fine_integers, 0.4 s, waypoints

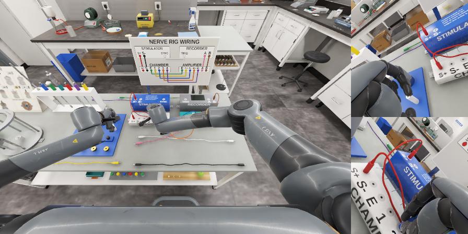R 601 139 62, 19 0 -98, 90 41 17, 0, tips 16 38 123, 24 53 124, 6 55 124, -13 42 57. L 476 321 142, -1 0 -100, -94 -33 1, 10, tips 17 -28 108, 25 -64 109, 6 -44 75, -13 -40 67. Base. Head 0 52. Camera 121 -1 664, 62 0 -79, 0 -100 0
60143,13852,6176,16143,24985,1495,0,1646,3787,12276,2404,5317,12416,560,5472,12442,-1346,4189,5695,47592,32117,14173,25575,-18102,-54,958,1720,-2777,10812,2547,-6362,10902,560,-4408,7481,-1309,-4010,6678,0,0,0,-3,9067

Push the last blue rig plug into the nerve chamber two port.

59969,13750,4366,16218,25125,1276,0,2004,6438,11015,2306,3848,11741,560,3985,11667,-1323,4109,5737,47843,32161,14062,25554,-18089,-82,946,1716,-2798,10809,2581,-6364,10899,560,-4409,7492,-1325,-3990,6688,1,0,5,0,9066
